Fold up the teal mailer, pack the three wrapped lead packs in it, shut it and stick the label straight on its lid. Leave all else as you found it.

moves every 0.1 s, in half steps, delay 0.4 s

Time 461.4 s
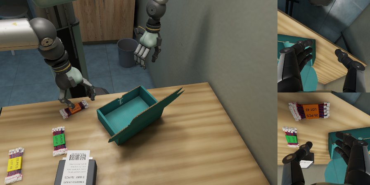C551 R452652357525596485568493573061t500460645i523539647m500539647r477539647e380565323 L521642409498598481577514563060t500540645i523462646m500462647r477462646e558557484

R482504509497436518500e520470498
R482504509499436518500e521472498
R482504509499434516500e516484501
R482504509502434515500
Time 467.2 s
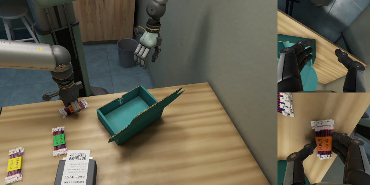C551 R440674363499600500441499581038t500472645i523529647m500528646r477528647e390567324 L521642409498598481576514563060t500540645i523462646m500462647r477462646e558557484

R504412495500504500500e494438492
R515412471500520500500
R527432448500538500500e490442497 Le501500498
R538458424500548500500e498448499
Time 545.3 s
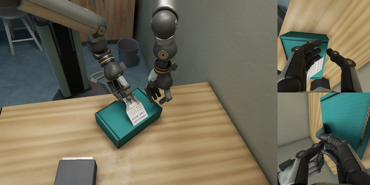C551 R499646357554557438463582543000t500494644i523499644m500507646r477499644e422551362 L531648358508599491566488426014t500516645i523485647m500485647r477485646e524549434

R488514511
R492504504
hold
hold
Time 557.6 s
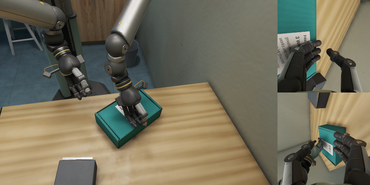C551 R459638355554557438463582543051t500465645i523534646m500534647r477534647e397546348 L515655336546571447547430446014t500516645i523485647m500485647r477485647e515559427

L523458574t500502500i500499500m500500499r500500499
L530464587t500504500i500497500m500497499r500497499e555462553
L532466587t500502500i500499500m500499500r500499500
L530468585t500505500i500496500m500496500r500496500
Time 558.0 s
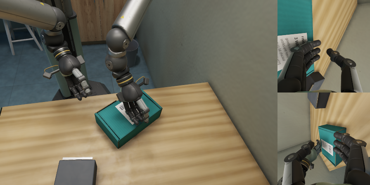C551 R460638355554557438463582544051t500465645i523534646m500534647r477534647e397546348 L517648341546571447547429447017t500518645i523483647m500483647r477482647e520554431

L529468582t500502500i500499500m500499500r500499500
L531466583t500505500i500496500m500496500r500496500
L529468582t500501500i500499500m500498500r500499500
L530468585t500504500i500496500m500495500r500496500e537472578
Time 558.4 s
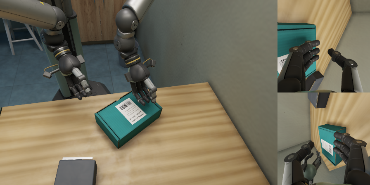C551 R460638355554557438462582543051t500465645i523534646m500534647r477534647e397546348 L523641359546571447547429447022t500521645i523481647m500481647r477481647e532546444

R499498504 L528468580t500507500i500493500m500493500r500493500e531474576
L515480546e516486543
L504494516
hold
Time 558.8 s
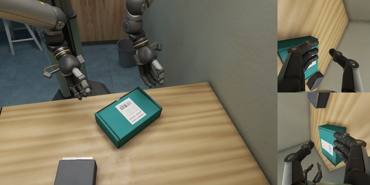C551 R460638355554557438462582543051t500465645i523534646m500534647r477534647e397546348 L530634377546571447547429447029t500524645i523478647m500477647r477478646e542540460

hold
hold
hold
hold
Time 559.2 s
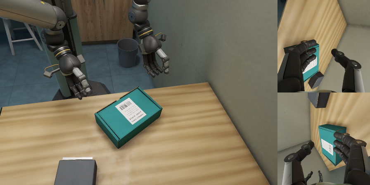C551 R460638355554557438462582543051t500465645i523534646m500534647r477534647e397546348 L533632383546571447547429447041t500530645i523472647m500472647r477472647e544538467

hold
hold
hold
hold
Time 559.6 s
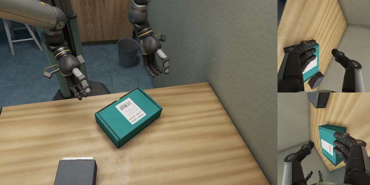C551 R460638355554557438462582543051t500465645i523534646m500534647r477534647e397546348 L533632383547571447547429447041t500531645i523471647m500471647r477471647e544538466

hold
hold
hold
hold
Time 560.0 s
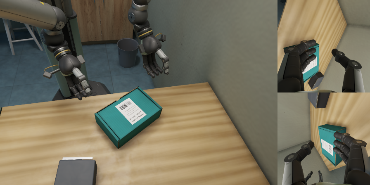C551 R460638355554557438462582543051t500465645i523534646m500534647r477534647e397546348 L533632383547571447547429447041t500531645i523471647m500471647r477471647e544538466

hold
hold
hold
hold
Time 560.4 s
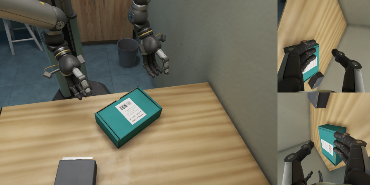C551 R460638355554557438462582543051t500465645i523534646m500534647r477534647e397546348 L533632383547571447547429447041t500531645i523471647m500471647r477471647e544538466

done
